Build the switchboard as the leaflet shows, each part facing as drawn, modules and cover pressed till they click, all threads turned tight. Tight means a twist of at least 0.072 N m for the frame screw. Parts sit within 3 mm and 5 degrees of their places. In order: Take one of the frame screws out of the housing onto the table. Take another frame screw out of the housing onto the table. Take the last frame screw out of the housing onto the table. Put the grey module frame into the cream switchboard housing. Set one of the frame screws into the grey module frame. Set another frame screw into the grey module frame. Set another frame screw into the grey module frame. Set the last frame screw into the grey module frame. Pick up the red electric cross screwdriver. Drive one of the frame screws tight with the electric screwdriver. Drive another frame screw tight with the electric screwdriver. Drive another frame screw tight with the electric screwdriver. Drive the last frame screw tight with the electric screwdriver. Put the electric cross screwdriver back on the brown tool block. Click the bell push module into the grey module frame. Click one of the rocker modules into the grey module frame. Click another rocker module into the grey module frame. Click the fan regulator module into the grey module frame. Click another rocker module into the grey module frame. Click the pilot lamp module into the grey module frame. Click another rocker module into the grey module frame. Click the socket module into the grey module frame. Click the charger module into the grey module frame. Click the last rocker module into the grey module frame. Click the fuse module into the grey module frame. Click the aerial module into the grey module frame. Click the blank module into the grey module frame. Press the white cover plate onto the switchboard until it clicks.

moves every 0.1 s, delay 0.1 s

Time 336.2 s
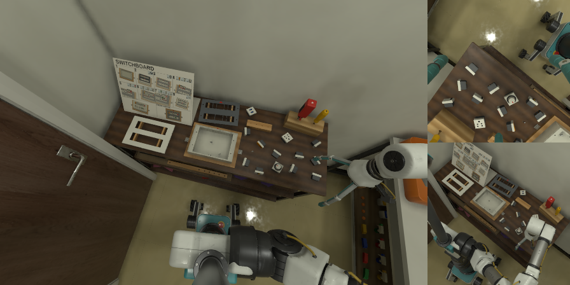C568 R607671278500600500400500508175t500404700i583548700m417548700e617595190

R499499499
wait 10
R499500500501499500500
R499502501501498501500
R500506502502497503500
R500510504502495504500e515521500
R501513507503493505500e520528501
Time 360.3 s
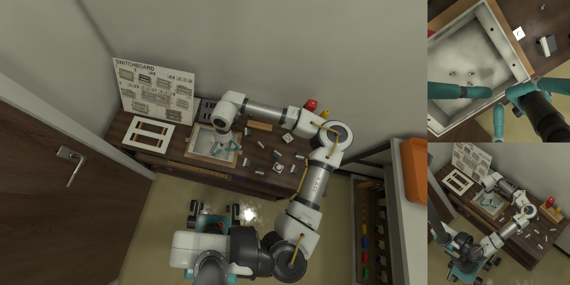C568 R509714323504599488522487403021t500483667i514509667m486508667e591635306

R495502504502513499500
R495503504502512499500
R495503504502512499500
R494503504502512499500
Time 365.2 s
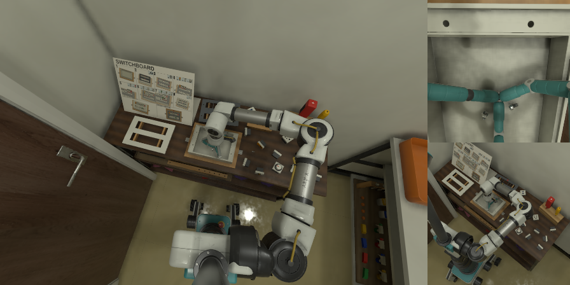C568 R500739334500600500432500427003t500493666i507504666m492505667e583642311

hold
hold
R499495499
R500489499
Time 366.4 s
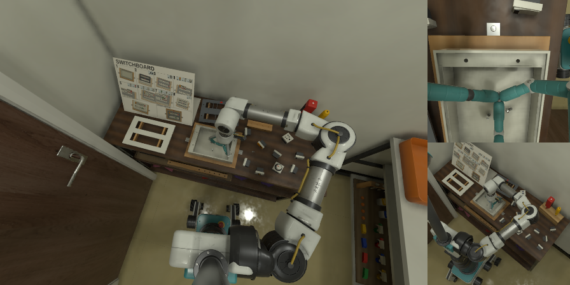C568 R513725330500600500432500427003t500493666i507504667m492505667e596635303

R573497478
R574503478
R572512478e552513442
R569519479
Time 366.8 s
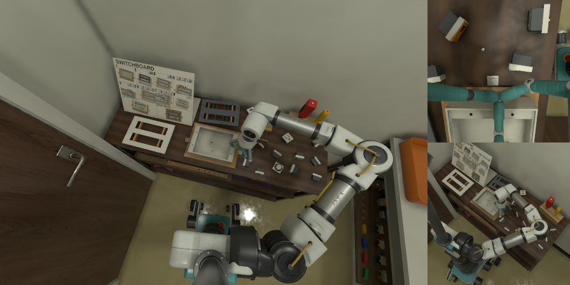C568 R534722325500600500432500427003t500493666i507504667m492505667e617635286

R561530481
R550538484m506497496
R534539489
R518533494
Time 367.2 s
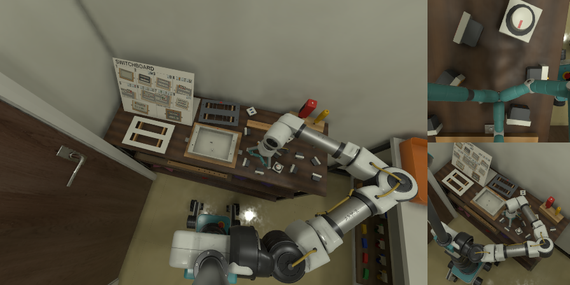C568 R559732318499600500432500427003t500493666i507504667m493505667e631642268

R507523498
R501515499
hold
Rt500502500i497499499m504498498
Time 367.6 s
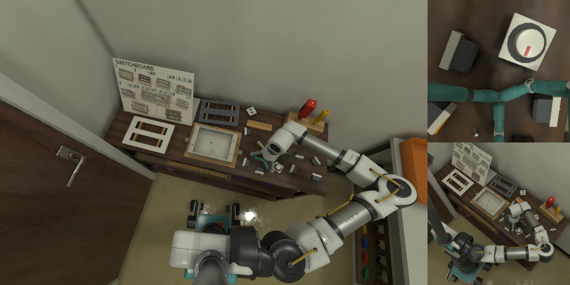C568 R564742316500600500432500427003t500493666i507504667m493505667e632646265

Rt500501500i499500500m501499499
R499499499t500499500i501500500m499500500
Ri501501500m499501500
Rt500498500i502501500m498501500
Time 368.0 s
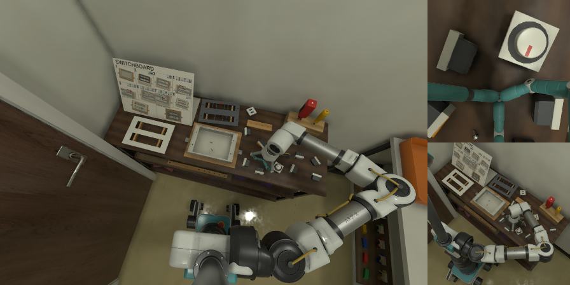C568 R564742316500600500432500427004t500493667i507504667m492505667e632646266

Rt500497500i502501500m498501500
Rt500494500i505503500m495502500
Rt500493500i505503500m495503500
hold
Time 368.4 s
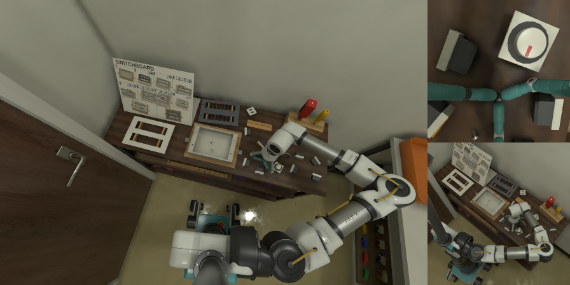C568 R564742316500600500432500427011t500489667i510506667m489506667e632646266

Ri502501500
hold
hold
Rt500499500
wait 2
R498489498
R496478495500497500500e502490495
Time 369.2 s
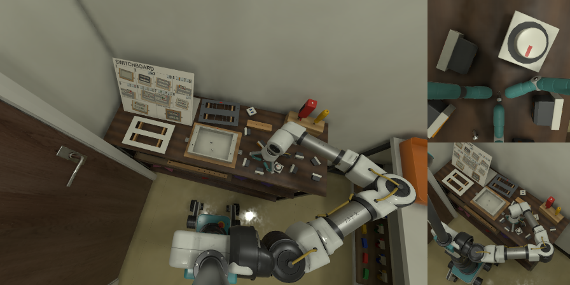C568 R564742316500600500432500427021t500483667i514508667m485509668e632646265

R489464489500489500500
R482455482500479500500
R473447476500468500500
R465443473500460500500
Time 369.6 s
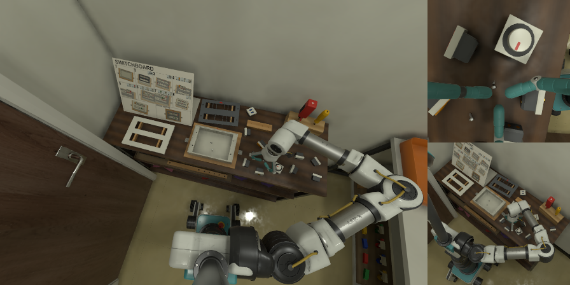C568 R561732313500600500440500420021t500483667i514508667m485509668e633642264

R456442472500454500500
R450443475499451499500e481471526
R444447479499448499500e472467536
R440451485499445500500e465468540
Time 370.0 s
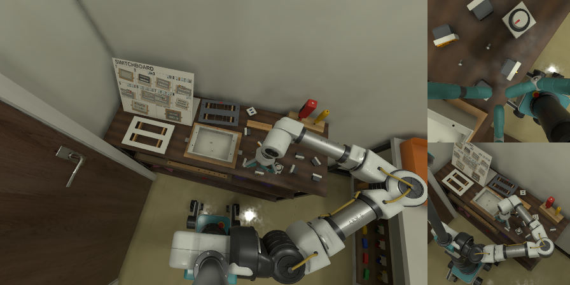C568 R548713304500600501486501401021t500483667i514508667m485509668e629634269

R436458492499441500500
R434466500499438500500
R434476508500437500500
R436487516499436501500e448496545
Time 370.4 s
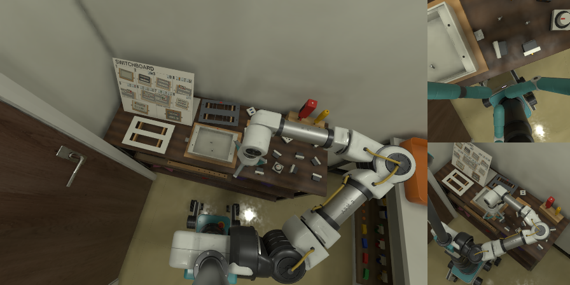C568 R528699301501600500551500414021t500483667i514508667m485509668e614623285

R441499524499436501500
R446510533500436501500
R453522541500436501500
R460532547500436501500
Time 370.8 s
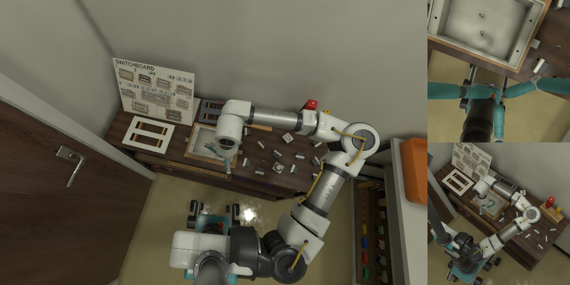C568 R508697308501600499596499472021t500483667i514508667m485509668e595623301

R470541551500438501500e470535523
R479548552501440501500e478535517
R488552550501444501500
R495553545501449501500
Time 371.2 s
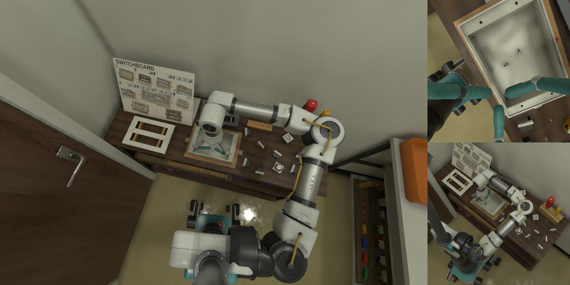C568 R497710325501600499590500543021t500483667i514508667m485509668e583635310

R500546535501462501500
R502536523502476501500
R502521511502488500500
hold
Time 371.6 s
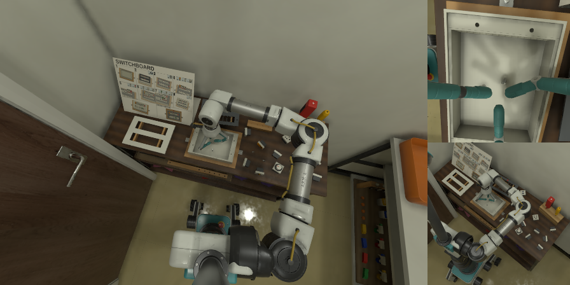C568 R496726338500600499560501580021t500483667i514508667m485509668e580645312

hold
hold
hold
R499509499500507500500
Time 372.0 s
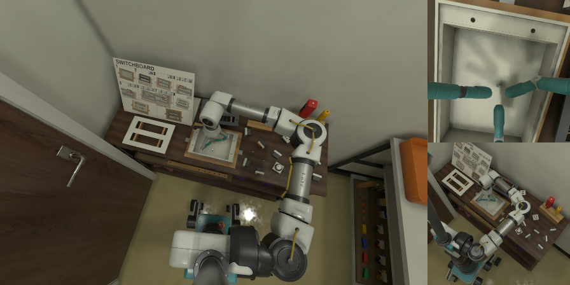C568 R496729340500600500556500583021t500483667i514508667m485509668e580647312

R499518498500513500500
R499525498500515500500
R499523499500511500500
R499517499
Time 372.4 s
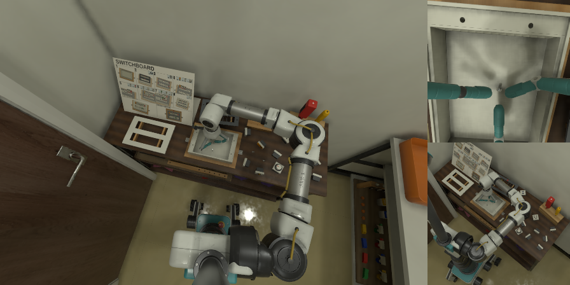C568 R496732339500600500563500578021t500483667i514508667m485509668e580649313

R499511499501503500500
hold
hold
R499500499500500500500t500500501
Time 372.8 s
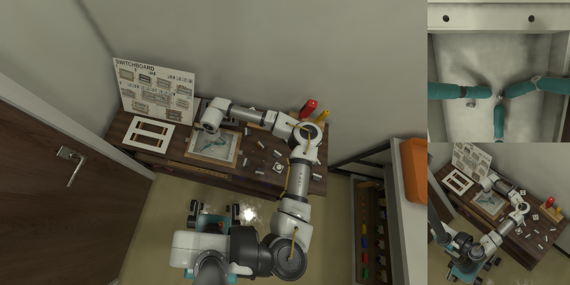C568 R496738339500600500569500572021t500483667i514508667m485509668e579652313

Rt500502501i498499500m502498500
Rt500504501i496498500m504497500
Rt500504500i496498500m504497500
Rt500505500i496498500m504498500
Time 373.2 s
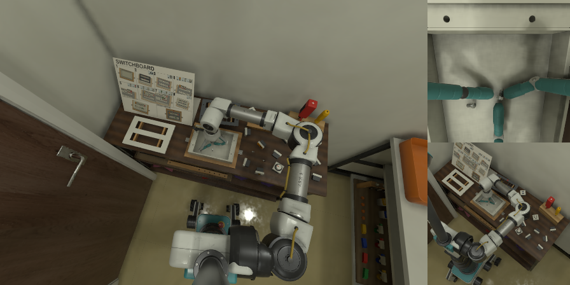C568 R496738339500600500569500572017t500485667i513507667m487507667e579652313

Rt500504500i496498500m504498500
Rt500504501i496498500m504498500
Rt500504501i496497500m504498500
Rt500499501i500499500m501500500
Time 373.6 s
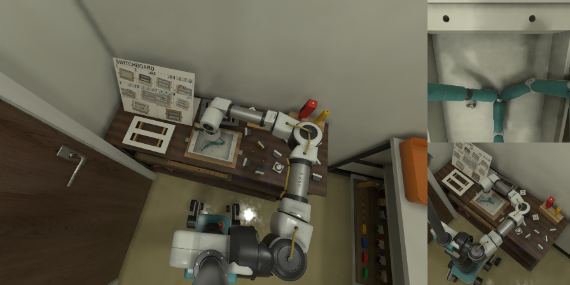C568 R496739339500600500569500572005t500492667i508505668m492504668e579652313

Rt500501499i497498498m503498498
Rt500502497i495498496m505497496
Rt500503498i495498497
hold
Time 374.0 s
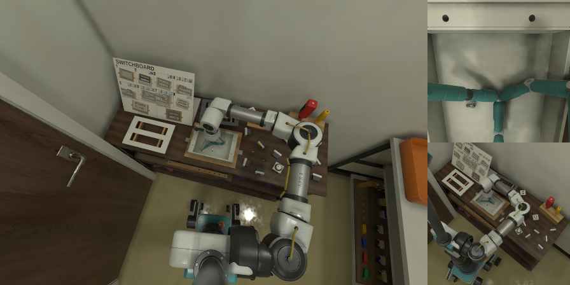C568 R496739339500600500569500572003t500492666i507504666m493504667e579652313

hold
R499494499
R499488499
R501481499
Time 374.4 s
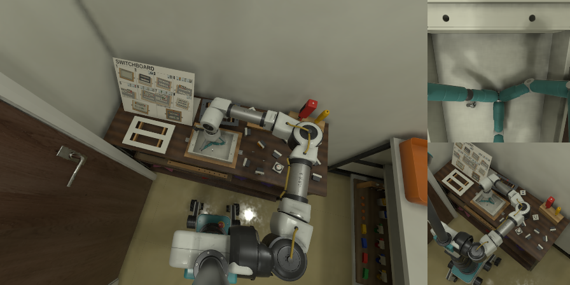C568 R496738339500600500569500572003t500492666i507503666m493504667e579652313

R504475499
R514470499
R525466498
R542465497e539481481
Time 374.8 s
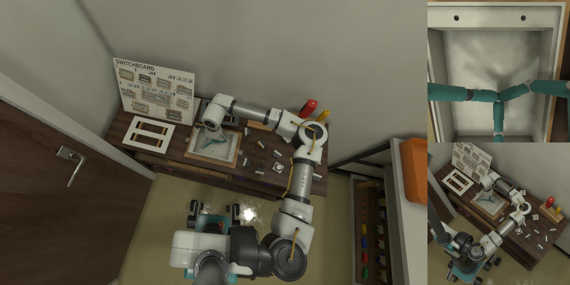C568 R499730339500600500569500573003t500492666i507503666m493504667e582648312

R556466496e549482474
R568472495i496499499e557487466
R574480494e559494461
R577489494e559500456
